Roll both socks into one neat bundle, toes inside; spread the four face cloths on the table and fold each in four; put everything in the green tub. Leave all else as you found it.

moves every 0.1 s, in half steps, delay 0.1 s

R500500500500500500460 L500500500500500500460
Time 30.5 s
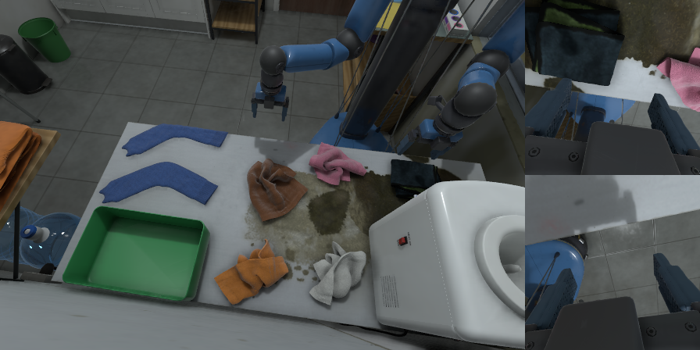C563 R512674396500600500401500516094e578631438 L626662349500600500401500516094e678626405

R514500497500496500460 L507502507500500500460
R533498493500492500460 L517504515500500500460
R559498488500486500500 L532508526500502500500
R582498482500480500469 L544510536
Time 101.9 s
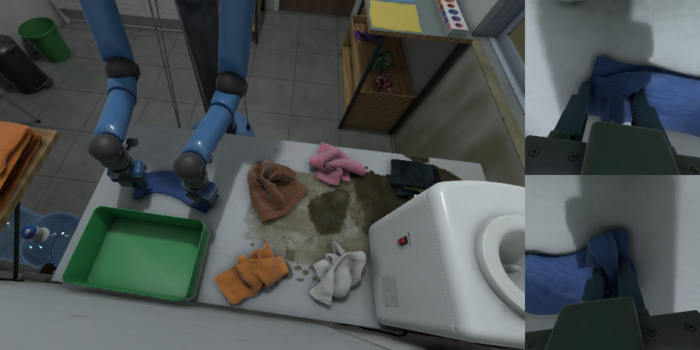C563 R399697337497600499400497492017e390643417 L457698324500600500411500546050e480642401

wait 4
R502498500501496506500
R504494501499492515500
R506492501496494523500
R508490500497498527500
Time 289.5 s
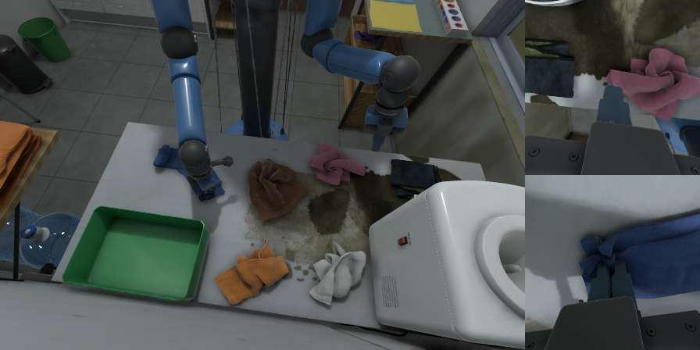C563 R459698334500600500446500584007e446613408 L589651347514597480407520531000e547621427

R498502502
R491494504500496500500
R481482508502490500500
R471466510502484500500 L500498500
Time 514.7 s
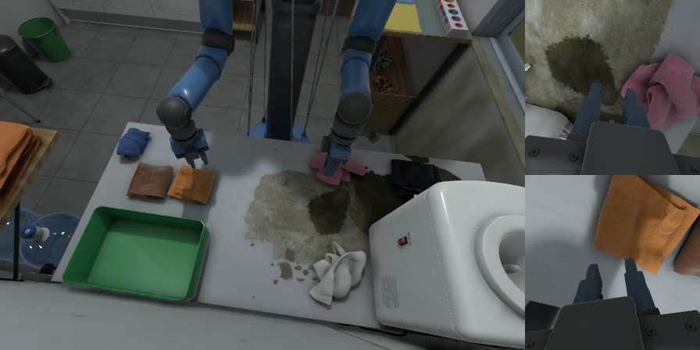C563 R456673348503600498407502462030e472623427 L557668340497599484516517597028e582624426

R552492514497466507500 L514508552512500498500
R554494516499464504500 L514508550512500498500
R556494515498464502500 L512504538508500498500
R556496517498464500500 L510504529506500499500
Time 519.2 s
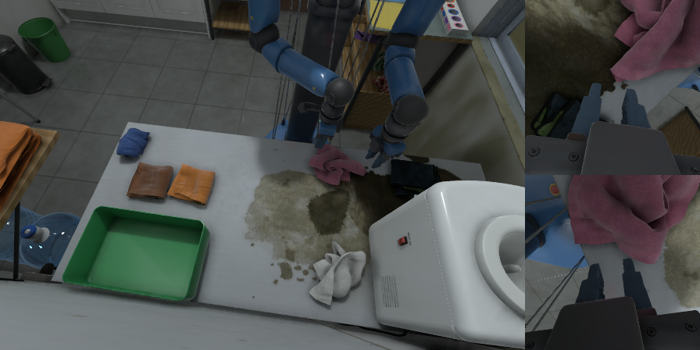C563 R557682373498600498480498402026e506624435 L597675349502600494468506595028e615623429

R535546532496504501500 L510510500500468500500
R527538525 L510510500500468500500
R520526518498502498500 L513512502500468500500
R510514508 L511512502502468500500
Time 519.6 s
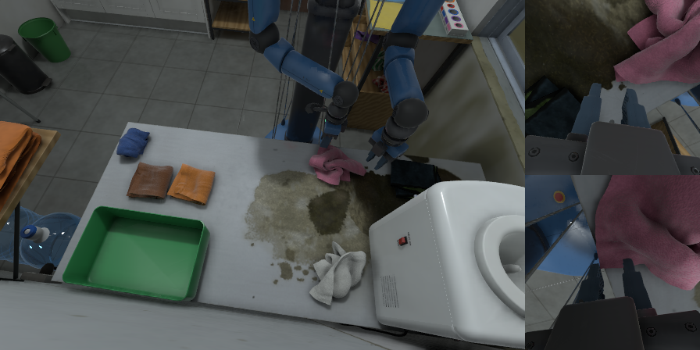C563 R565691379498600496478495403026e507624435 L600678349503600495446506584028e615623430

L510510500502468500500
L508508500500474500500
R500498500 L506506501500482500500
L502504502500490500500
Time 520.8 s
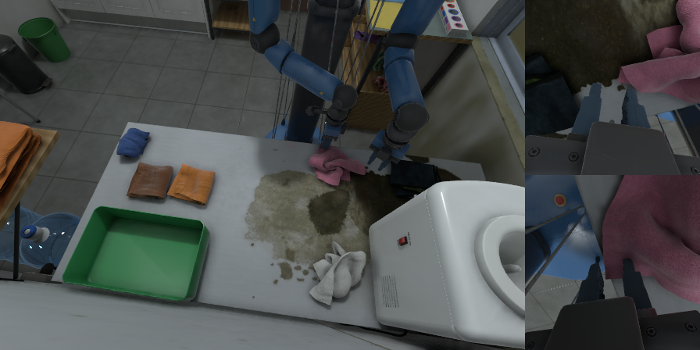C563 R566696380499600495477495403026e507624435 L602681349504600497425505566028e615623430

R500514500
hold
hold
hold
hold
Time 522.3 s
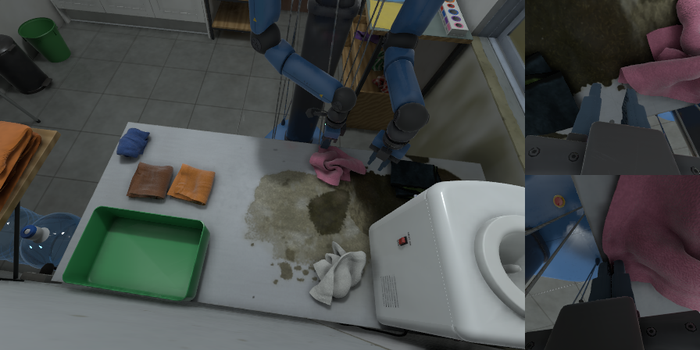C563 R566698380499600495477495403006e507624434 L602681349504600497425505566028e615623430

hold
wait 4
R498500502500500502530
R498498500
R498496498
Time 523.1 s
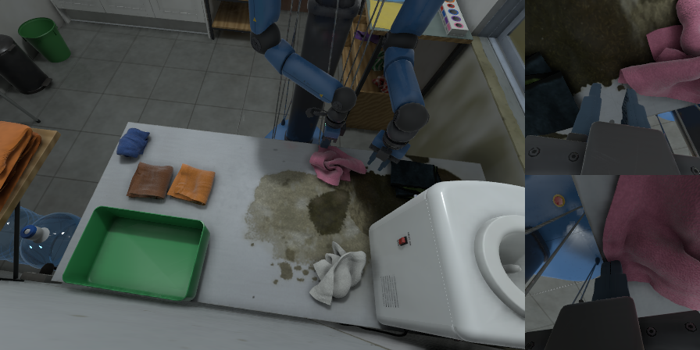C563 R566698380498600495477494403000e507624434 L602681349504600497425505566028e615623430

R500492498
R500490498
R500488498
R500490500
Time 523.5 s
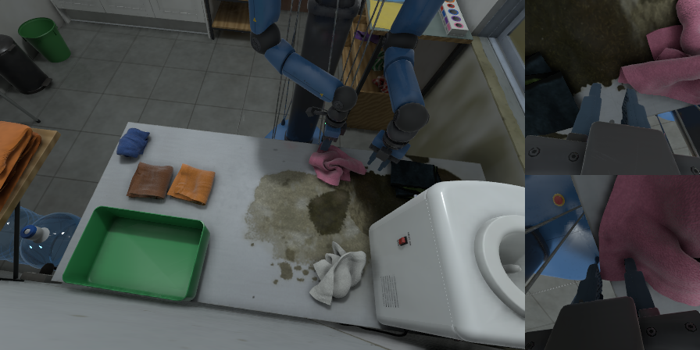C563 R566696380498600495477495403030e507624434 L602681349504600497425505566028e615623430

R500492500
hold
hold
hold
R500502500502500500500
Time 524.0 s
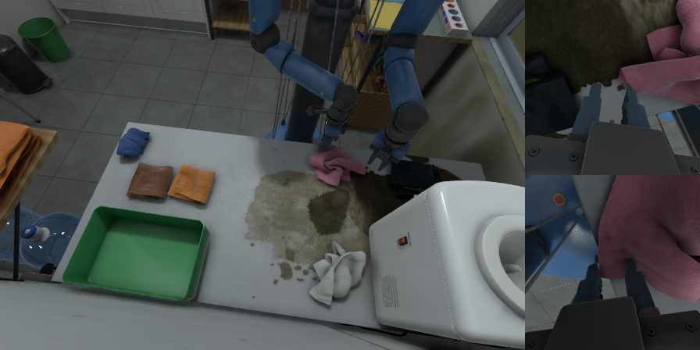C563 R566695380498600495477495403030e507624434 L602681349504600497425505566028e615623430

R500506500
R502512498504500497500
R503514495505500497500
R500512492506500499500
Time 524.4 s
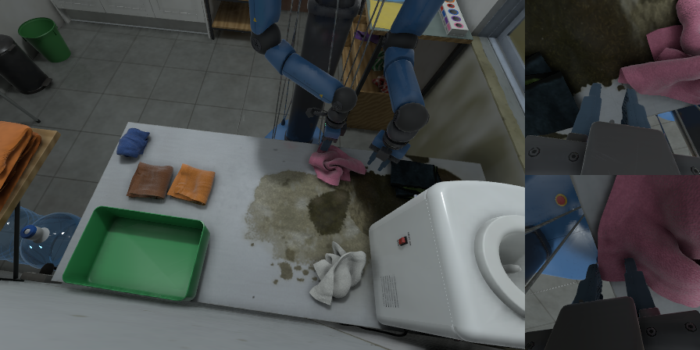C563 R566697379499600498477498403030e508624433 L602681349504600497425505566028e615623430

R499508486504500499500
R497504482
R496502478
R495502476
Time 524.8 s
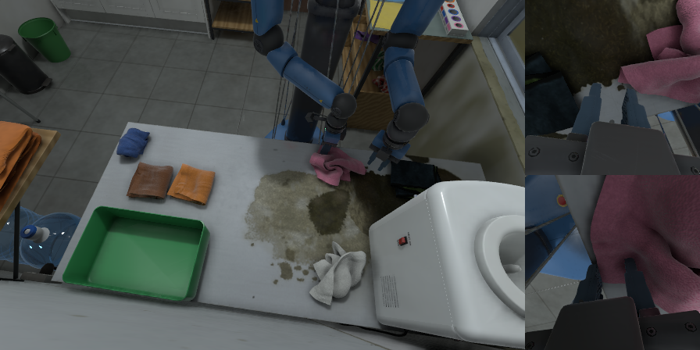C563 R566698376500600500477500403030e510623432 L602681349504600496425505566028e615623430

R495502476
R497496482498500500500
R500490492496500501500
R500486502492500502500
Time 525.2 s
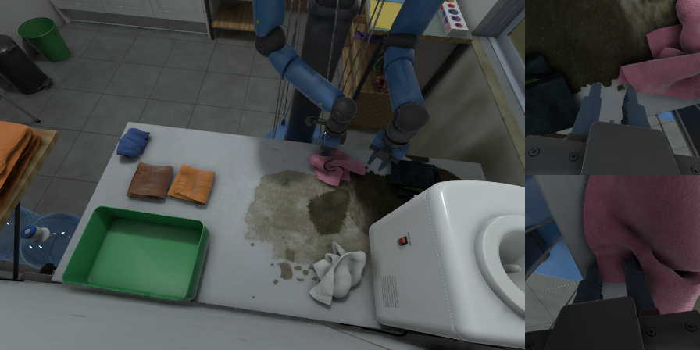C563 R565697372500600499477499403030e511623430 L602681349504600497425505566028e615623430

R502482508491500504500
R500486510491500504500
R502492510492500502500
hold
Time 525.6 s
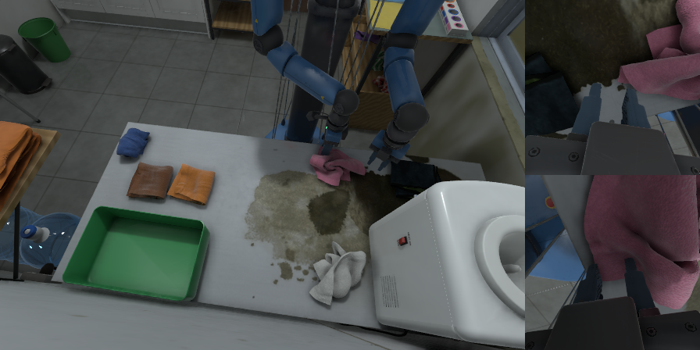C563 R565694374498600492477492403030e510623432 L602680349504600497425505566028e615623430

hold
hold
hold
R499502504500500500505
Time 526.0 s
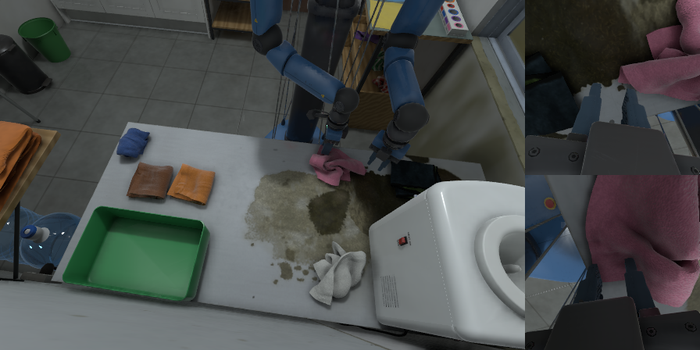C563 R566694374498600491477491403030e509624433 L602681349504600497425505566028e615623430

R500504508
R500506512498500500500
R500510512
R502514510498500500500
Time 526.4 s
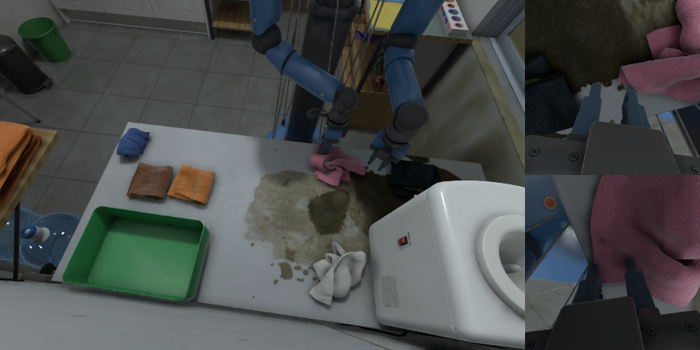C563 R566695376497600491477490403033e508624433 L602681349504600497425505566028e615623430

R502516508
R501514504
R500510500
hold
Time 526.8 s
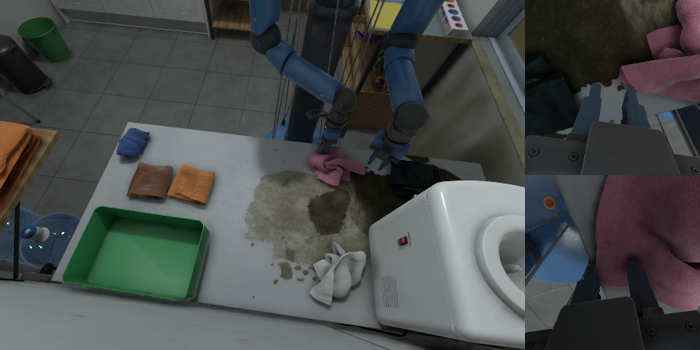C563 R566698377497599490477490403035e508624434 L602680349504600497425505566028e615623430

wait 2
R500508500500500500490
R500508500500500500490
R498508500498500500490
hold
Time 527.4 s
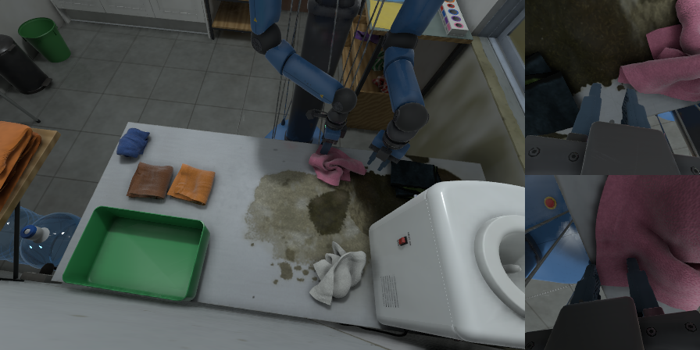C563 R566698377498600491477490403029e508624434 L602681349504600496425505566028e615623430

R498508500498500500490
R498508498500500500490
R498508498500500500490
R498506498500500500492
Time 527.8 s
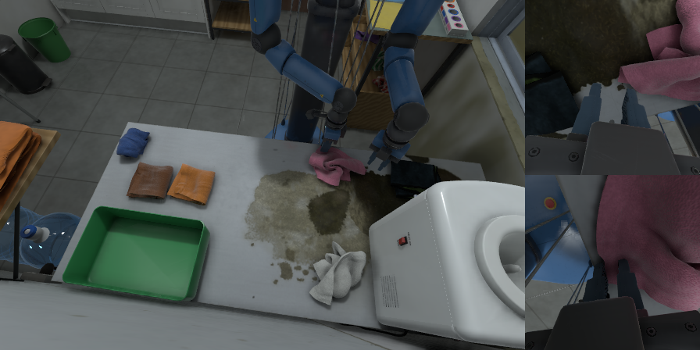C563 R566698377498599490477490403012e508624434 L602681349504600496425505566028e615623430

R498506500500500500494
hold
R498506500
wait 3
R498506500500500502500
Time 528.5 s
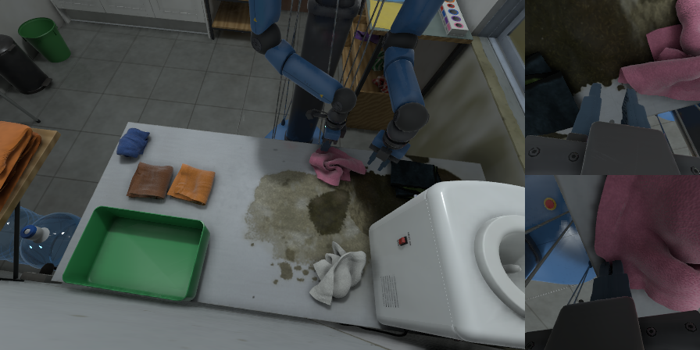C563 R566698377498599490477490403003e508624434 L602680349504600496425505566028e615623430

hold
hold
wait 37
R498500498
R497494496
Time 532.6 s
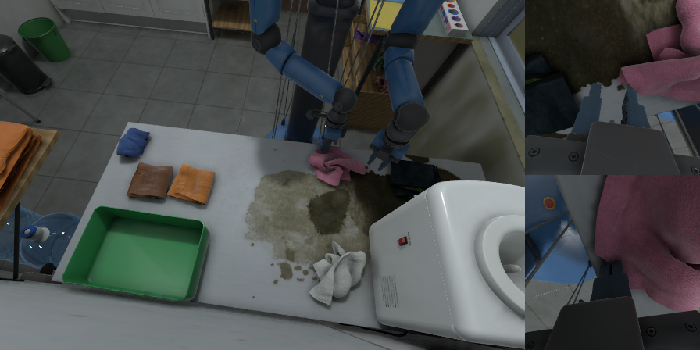C563 R566698377497599490477490403002e508624434 L602680349504600496425505566028e615623430

R495486493
R494478489
R496474489500500500495
R496474491
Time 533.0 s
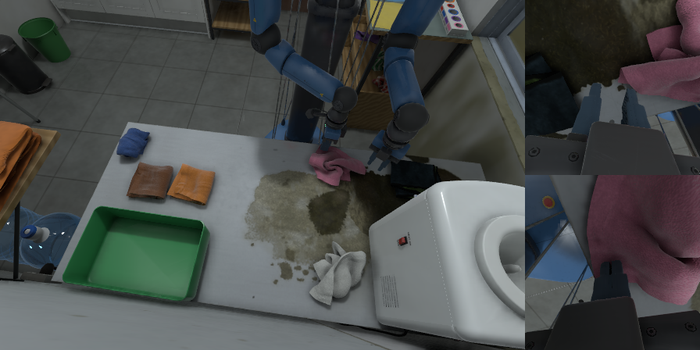C563 R565695375497599490477490403001e508624434 L602681349504600497425505566028e615623430

R498478492
R499486494
R499492496
hold
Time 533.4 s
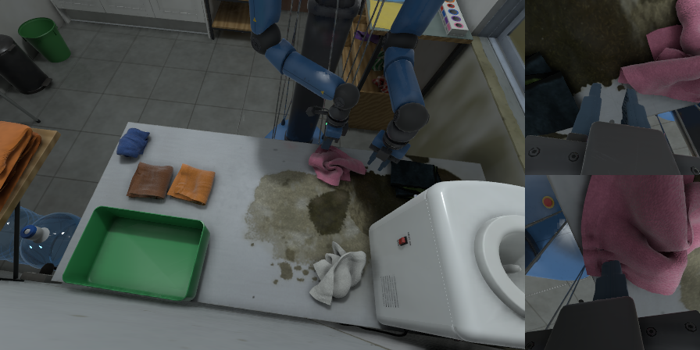C563 R564691374497599490477490403000e508624434 L602681349504600497425505566028e615623430

hold
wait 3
R498500502498492500532
R498500502498484498500
R499500504498476498500
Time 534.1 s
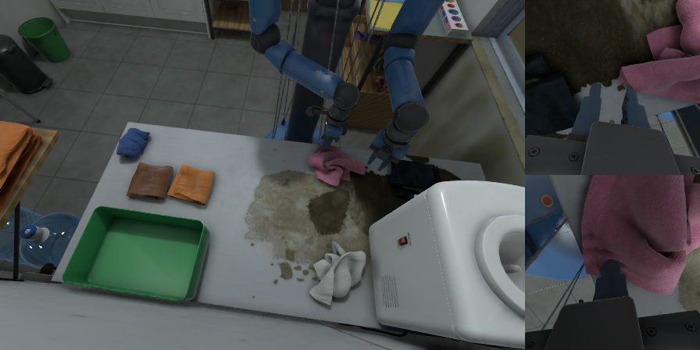C563 R564690374497599489481489402000e507624434 L602681349504600497425505566028e615623430

R499500504496470499500 L500500500
R499502506496468499500
R499502506496468499500
R499500506496468499500
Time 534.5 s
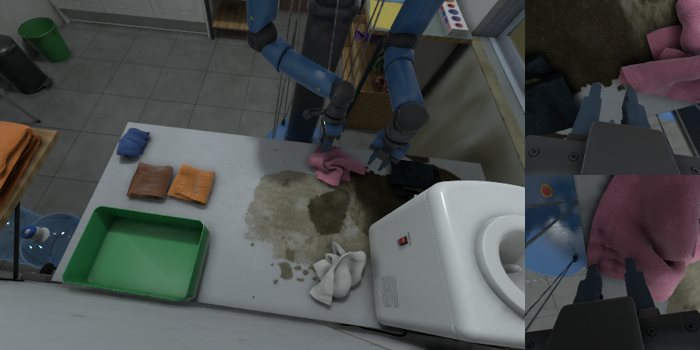C563 R564691375502599486506486401032e504624437 L602681349504600497425505566028e615623430

R497500507496468499500
R499500506496468499500
R499502506496468499500
R499502506496466499500
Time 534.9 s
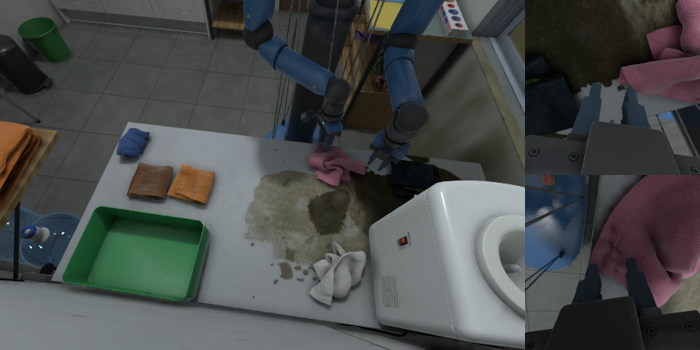C563 R564691376506599484527483405032e502623439 L602681349504600497425505566028e615623430

R499500504496466499500
R499500504496468499500
R499502506496468499500
R499502506496468499500
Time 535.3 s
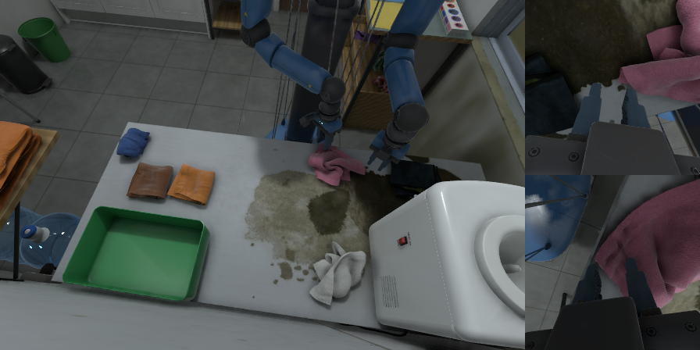C563 R564691377511598483550480416032e500623441 L602681349504600497425505566028e615623430

R501502504496468499500
R500508502495468497500
R502516502495470495500
R502520500497478496500
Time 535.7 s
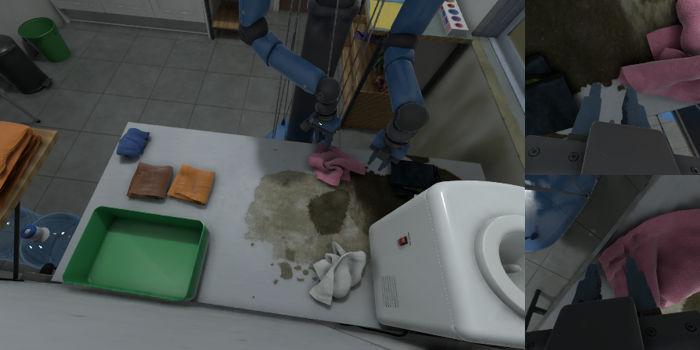C563 R564693378517597483568476431032e498623443 L602681349504600497425505566028e615623430

R502520500500488498500
R500518500500494500500
R500514500
hold
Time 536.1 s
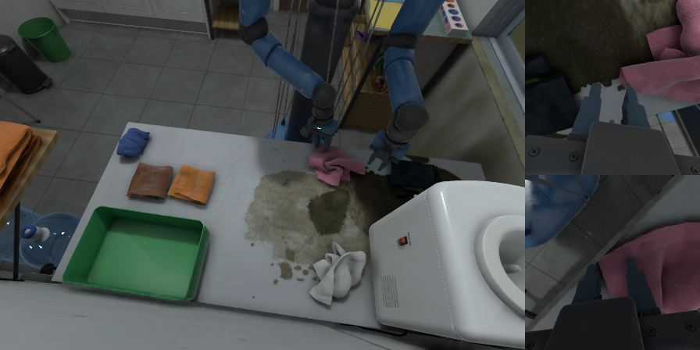C563 R564697378519597484574475438032e498623444 L602681349504600497425505566028e615623430

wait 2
R500502500500500500468
R502504500
hold
R502506498
R504506497
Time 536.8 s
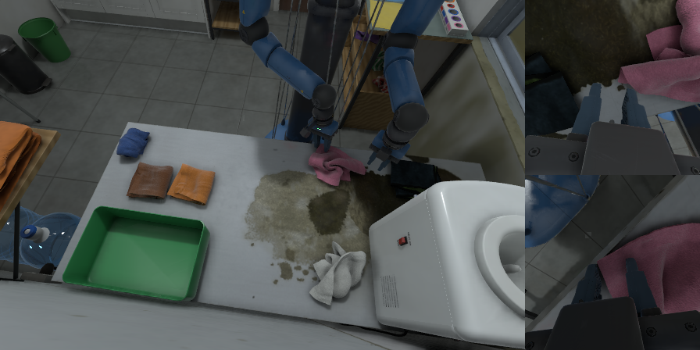C563 R564697378519597484574475438032e498623443 L602681349504600496425505566028e615623430

R504504497
hold
R500506500
hold
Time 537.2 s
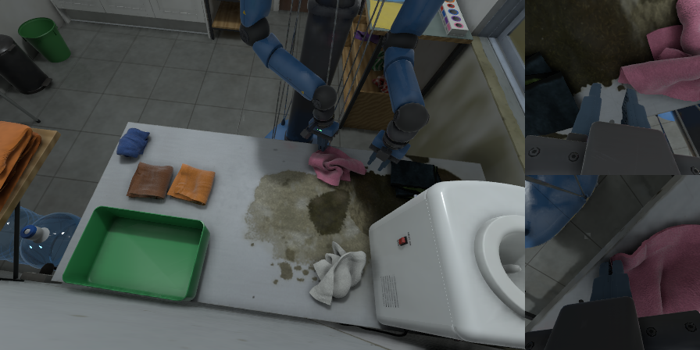C563 R565698377519597484574475438003e499623443 L602681349504600497425505566028e615623430

hold
hold
R500504502500500500500
R498502500
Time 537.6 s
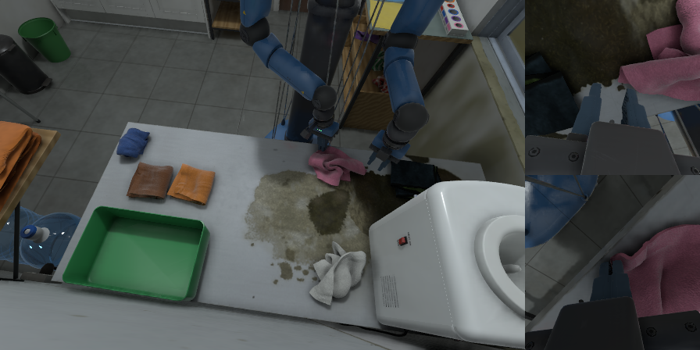C563 R565698377519597483574474438003e499623443 L602681349504600497425505566028e615623430

R495496495
R494490489502498502500
R493484485503498504500
R490478482503498504500
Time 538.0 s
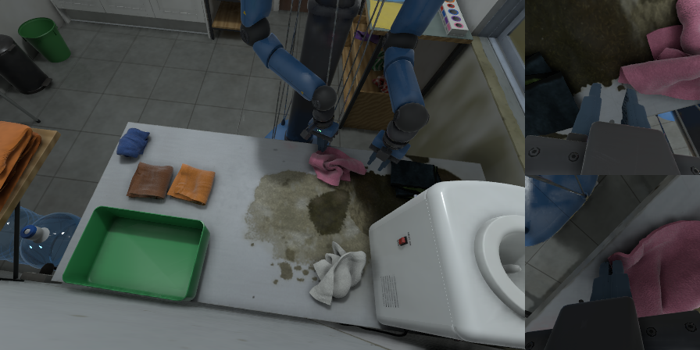C563 R564697376519597484575476438003e499623442 L602681349504600497425505566028e615623430

R492476481500496502500
R492478479500496502500
R492478479
R492478479502498502500
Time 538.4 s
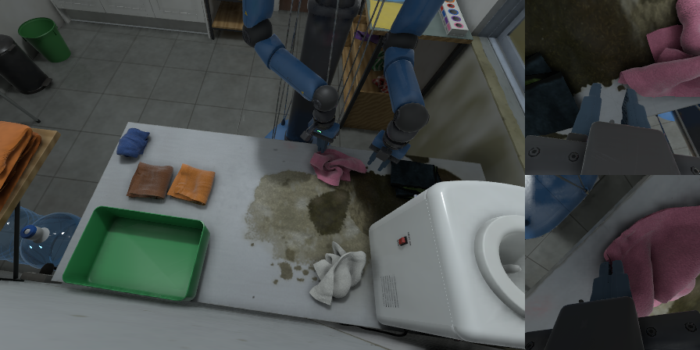C563 R562691371518597486576478440003e501623441 L602681349504600497425505566028e615623430

R492478481503498504500
R493480483
R493486487500498502500
R496492493
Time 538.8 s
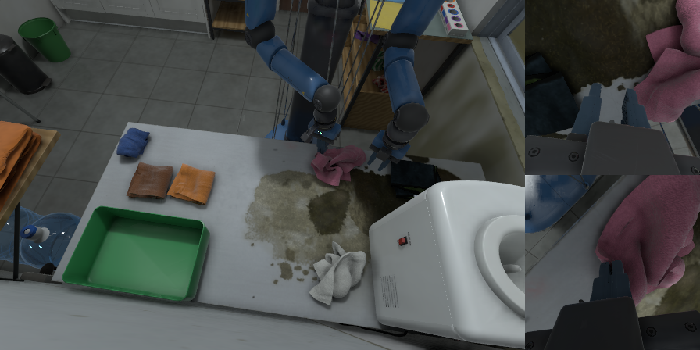C563 R560687367516598488578480440003e503623439 L602681349504600497425505566028e615623430

R499496496
hold
hold
hold
R493492497 L500498500500506500500
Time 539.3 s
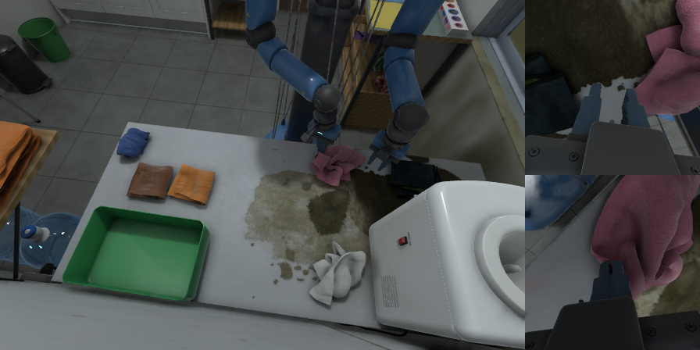C563 R560687367516598487578480441003e504623439 L602681349504600497425505566028e615623430

R486484493 L498496502500516500500
R478478490 L498494502500524500500
R471472487 L496492503500530500500
R470470483 L497492505500532500500
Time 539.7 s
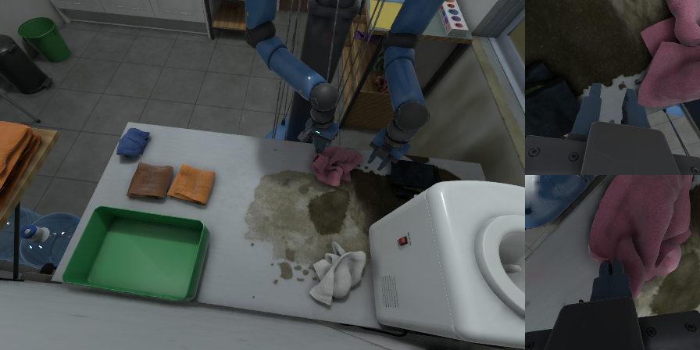C563 R555682365516598487578480441003e503623440 L602679349503600496437505578028e615623430

R470470483 L497492505500532500500
R468472484 L498492502500532500500
R466474482 L498492502500532500500
R466476480 L497492505500532500500
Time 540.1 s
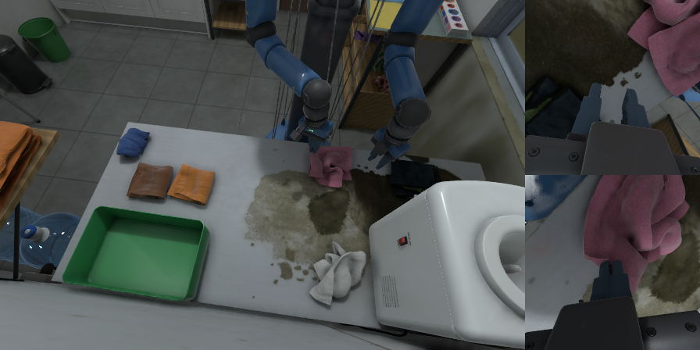C563 R549677361516598488578480441003e504623440 L601678350502600495455505589028e615623431

R465480478 L497492505500534500500
R465484478 L496492503500534500500
R463484479 L496492503500530500500
R463484477 L496494503500524500500
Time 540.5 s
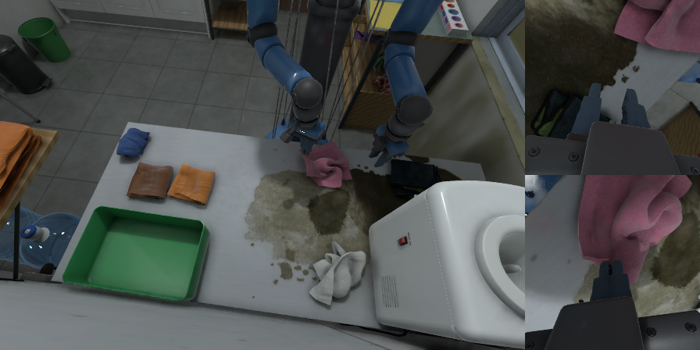C563 R541672357516598488578480441003e505624439 L601676351501600495479505598028e615622432

R465484478 L498496502500518500500
R472488483 L500498502500510500500
R479492488 L500498500
R489496494
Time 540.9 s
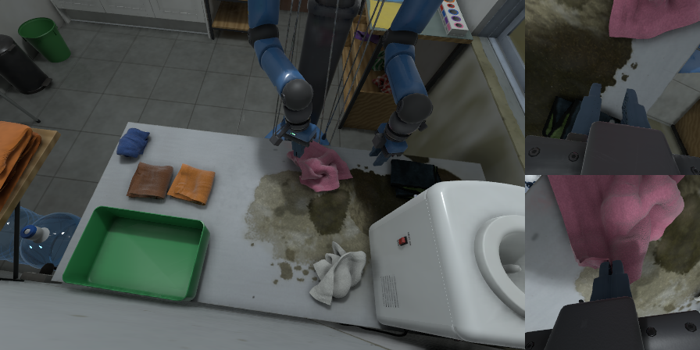C563 R534669352516598488578480441003e506624437 L600675351500600495490505599028e615622432

hold
R500498500
hold
hold
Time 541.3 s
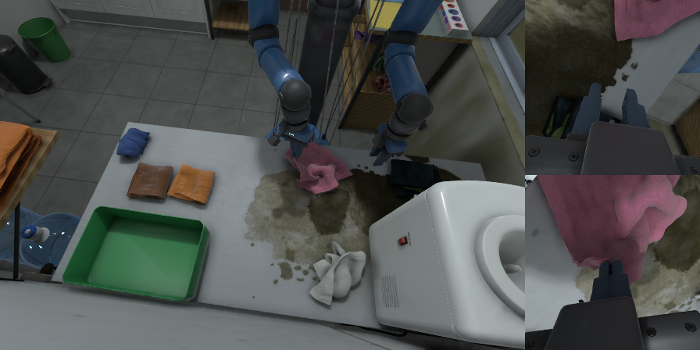C563 R533669352516598487578480441003e506624436 L600675351500600495490505599028e615622432

R500500500
R498500498
R490502492500502500500
R478502484500506500500
R464502472500510500500
R455504466500512500500
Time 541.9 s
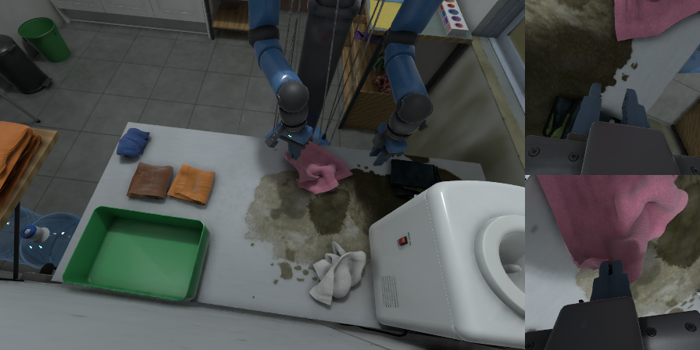C563 R531669350516598487577480439003e506624435 L600675351500600495490505599028e615622432

R452506463500512500500
R451504461498512500500
R449504461498514502500
R450506463500514502500
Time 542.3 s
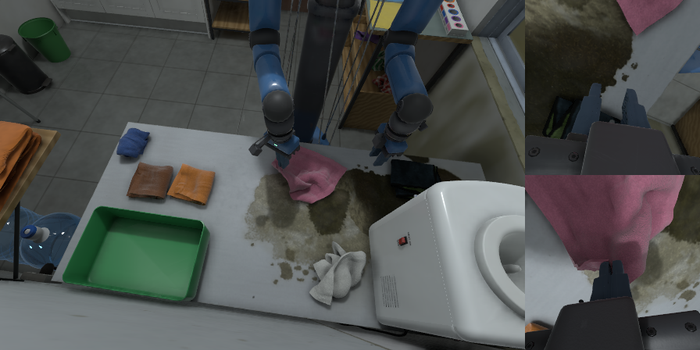C563 R521670342515598486571479432003e506623430 L600675351500600495490505599028e615622432

R450510465500514500500
R451512467500514500500
R449516469500516502500
R449520471498516502500
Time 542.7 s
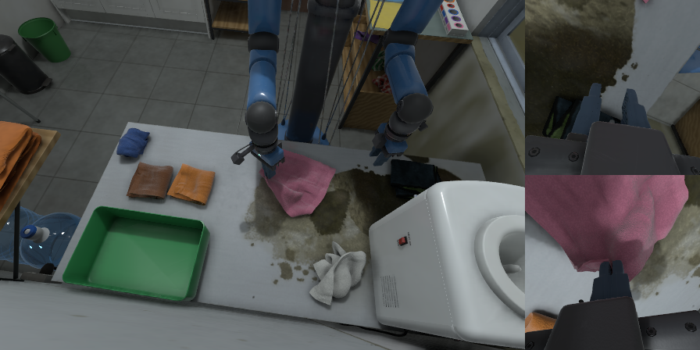C563 R508673334513598484562480424003e505623422 L600675351500600495490505599028e615622432

R450524475498516500500
R448526476500516500500
R448526476500518500500
R450526475500518500500
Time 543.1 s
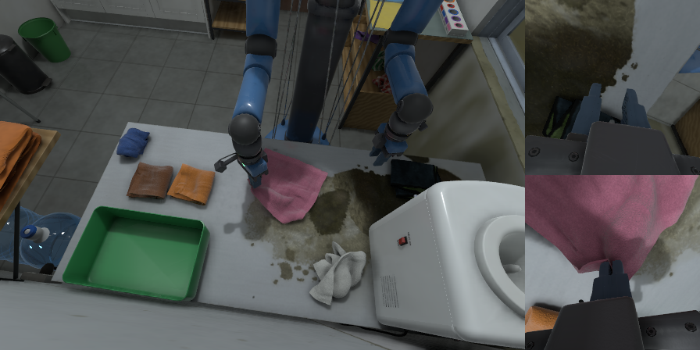C563 R497679328511598483552480417003e503622416 L600675351500600495490505599028e615622432

R451526477498516500500
R449526478498518502500
R449528480500518502500
R449530481500516500500
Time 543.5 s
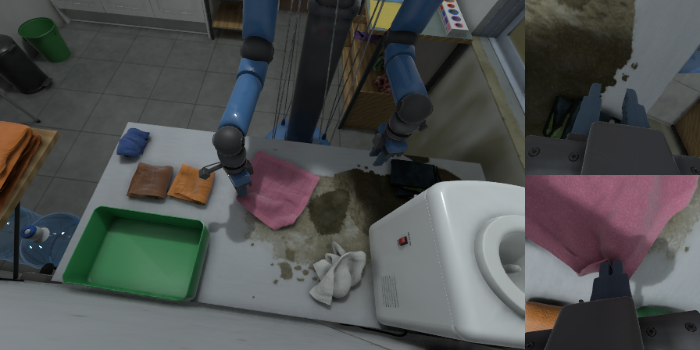C563 R487684323509598481542479412003e501620412 L600675351500600495490505599028e615622432

R450530483500516500500
R450530485500518500500
R459524490500514500500
R472516491498510502500
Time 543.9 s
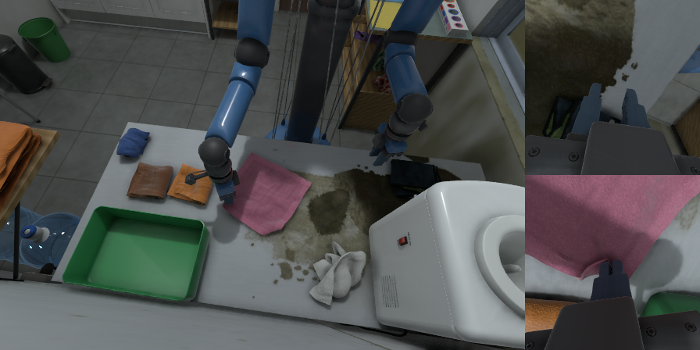C563 R476691320507598481531480407003e496618406 L600675351500600495490505599028e615622432

R487508496
R496502499500502500500
hold
hold
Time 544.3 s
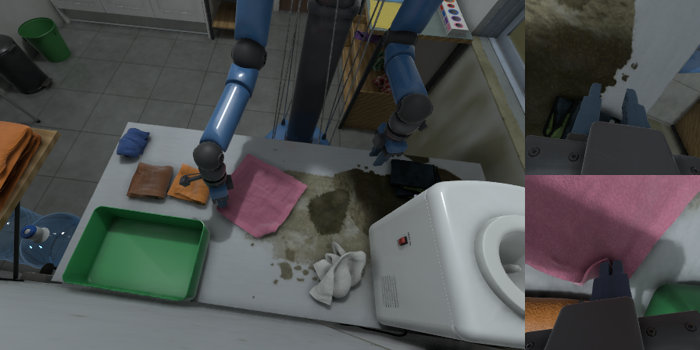C563 R472693319505598480527479406003e495617404 L600675351500600495490505599028e615622432

R500498500500500500527
hold
hold
hold
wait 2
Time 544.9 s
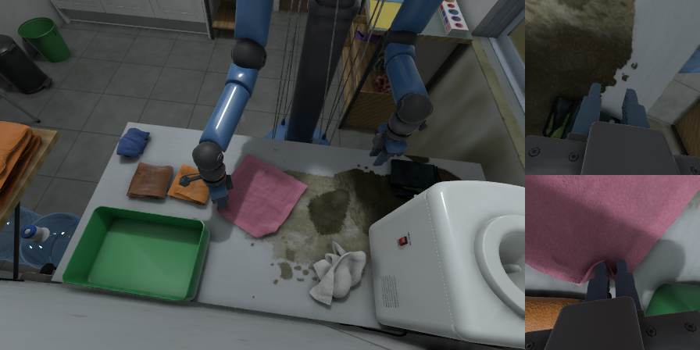C563 R472693319505598480527479406019e495617404 L600675351500600495490505599028e615622432

hold
R500498500
R500494500
R500486502
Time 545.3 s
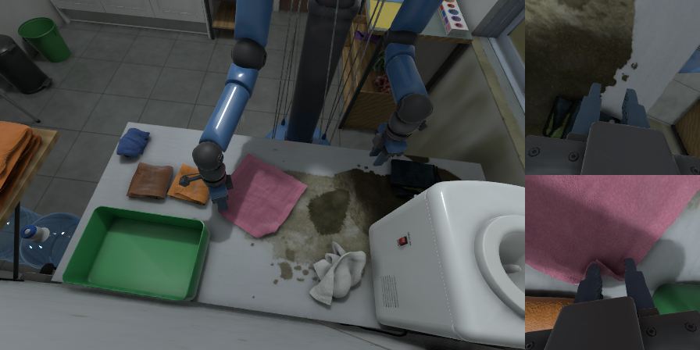C563 R472693319505598480527479406030e495617404 L600675351500600495490505599028e615622432

R500480502
R500470500
R500466500
R502476500
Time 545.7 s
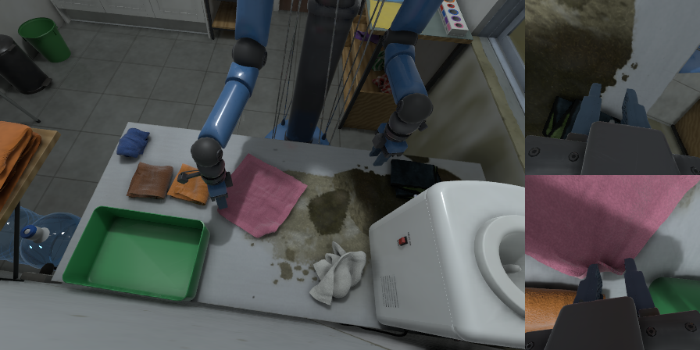C563 R472688319505598480527479406030e495618405 L600675351500600495490505599028e615622432

hold
R500500500
hold
L498500500500500500503
